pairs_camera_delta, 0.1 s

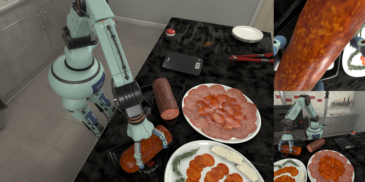R 39 220 722, 26 83 49, 59 27 -76, 118, tips 0 -69 148, 57 33 148, -57 33 149. Camera 733, -1 -70 -72

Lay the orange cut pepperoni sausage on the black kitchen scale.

position x=+4 y=+11 z=+6 rotation rx=-0.2 ry=+0.1 rz=-0.1 grip=+10 thumb thumb_x=+0 thumb_y=-5 thumb_z=+0 index index_x=+6 index_y=+4 index_z=-2 middle middle_x=-7 middle_y=+4 middle_z=-2
